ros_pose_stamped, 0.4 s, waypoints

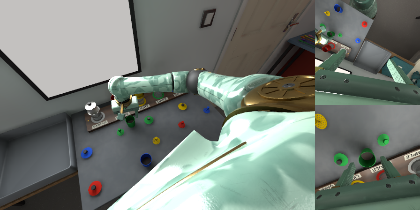R 452 -177 78, 1 0 -100, 45 89 1, 67. L 384 148 470, 0 0 -100, 0 100 0, 110. Base. Head -41 52. Camera 91 -50 631, 46 -41 -79, -66 -75 0
right_pose: {position: {x: 0.4525, y: -0.1773, z: 0.0784}, orientation: {x: 0.230, y: 0.973, z: 0.004, w: 0.006}}
right_gripper: {position: 0.0667}
left_pose: {position: {x: 0.3843, y: 0.1481, z: 0.4704}, orientation: {x: 0.001, y: -1.000, z: 0.000, w: 0.002}}
left_gripper: {position: 0.1100}
base: {forward: 0.0000, left: 0.0000, turn_left: 0.000}
head: {pan: -0.721, tilt: 0.910}

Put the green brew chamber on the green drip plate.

right_pose: {position: {x: 0.4524, y: -0.1778, z: 0.0442}, orientation: {x: 0.232, y: 0.973, z: 0.002, w: 0.003}}
left_pose: {position: {x: 0.3847, y: 0.1482, z: 0.4702}, orientation: {x: 0.001, y: -1.000, z: 0.000, w: 0.002}}
base: {forward: -0.0001, left: 0.0000, turn_left: 0.000}
head: {pan: -0.719, tilt: 0.910}
